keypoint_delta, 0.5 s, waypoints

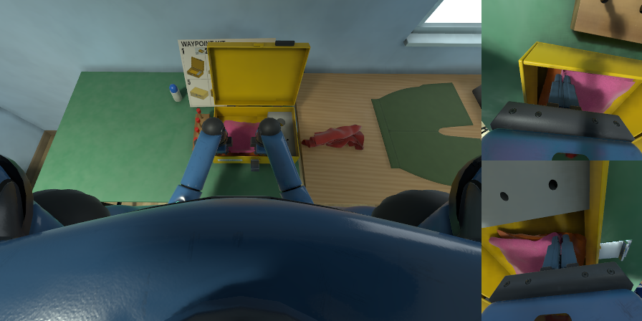R 77 791 356, -10 99 8, -2 8 -100, 8. L -71 792 359, 10 99 8, 1 -8 100, 4. Base. Head 0 69. Camera 834, 0 93 36, 100 0 0

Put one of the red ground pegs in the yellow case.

R500481494501498520500501479 L500477494500499523499503475 B500500500
